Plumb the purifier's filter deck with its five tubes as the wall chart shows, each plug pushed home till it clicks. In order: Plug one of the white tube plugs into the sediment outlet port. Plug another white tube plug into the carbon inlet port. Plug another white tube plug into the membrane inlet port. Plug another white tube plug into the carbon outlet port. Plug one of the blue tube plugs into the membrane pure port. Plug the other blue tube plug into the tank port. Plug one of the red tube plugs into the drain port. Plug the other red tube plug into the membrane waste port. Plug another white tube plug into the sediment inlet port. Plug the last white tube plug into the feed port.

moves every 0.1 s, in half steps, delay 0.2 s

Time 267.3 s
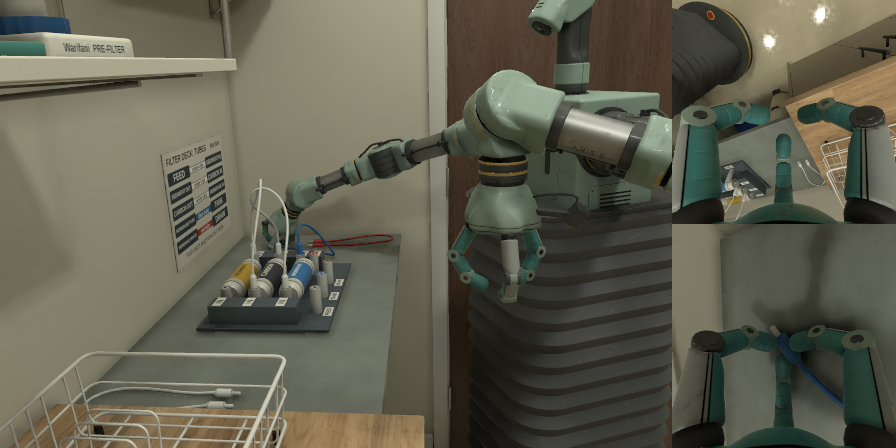C515 R441636689450578538562563452016t500483631i514507631m486507630e536566652 L553575425500600501494501400032t500524633i521487632m479487633e616536399

Rt500505500
Rt500505500
Rt500502499i498499499m502499499
Rt500502498i496498498m504498498
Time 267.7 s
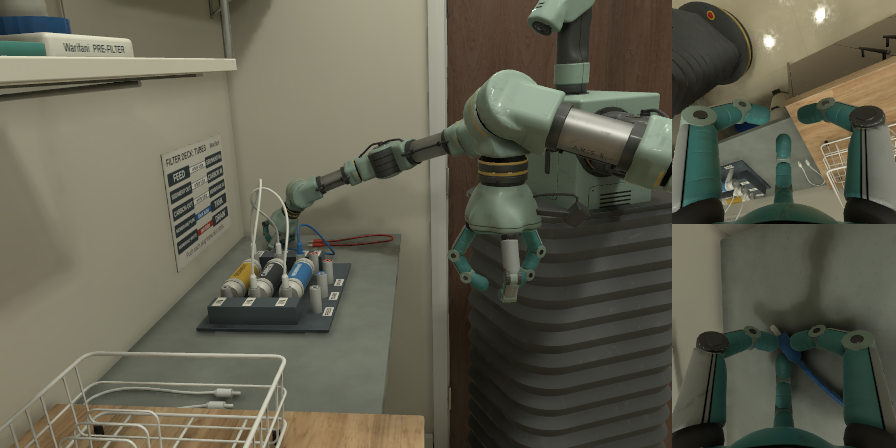C515 R441636689450578538562563452016t500486633i515508632m485508632e536566652 L553575425500600501494501400032t500524633i521487632m479487633e616536399

hold
hold
Rt500503499i495498498m504499499
Ri494498497m505499498
